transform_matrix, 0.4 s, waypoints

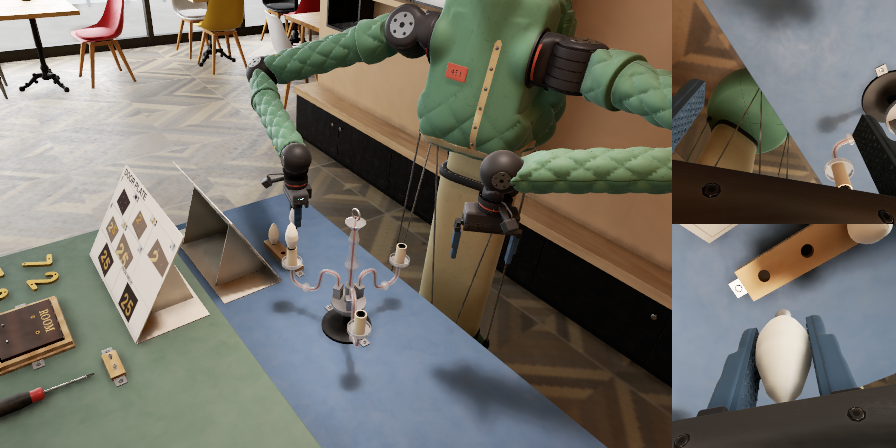R 502 -336 167, 0 0 -100, -57 -82 1, 33. L 567 250 353, 0 0 -100, 49 -87 0, 110. Base. Camera 1525 493 1028, -69 -46 -55, -58 81 5
right matrix: 0.822 -0.569 -0.005 0.502 -0.569 -0.822 -0.005 -0.336 -0.001 0.007 -1.000 0.167; gripper: 0.033
left matrix: 0.871 0.492 0.002 0.567 0.492 -0.871 0.004 0.250 0.003 -0.002 -1.000 0.353; gripper: 0.110
base: 0.000 0.000 0.000

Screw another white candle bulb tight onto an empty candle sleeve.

right matrix: 0.987 -0.159 0.000 0.497 -0.159 -0.987 -0.005 -0.263 0.001 0.005 -1.000 0.225; gripper: 0.027
left matrix: 0.871 0.492 0.002 0.566 0.492 -0.871 0.002 0.251 0.003 -0.001 -1.000 0.353
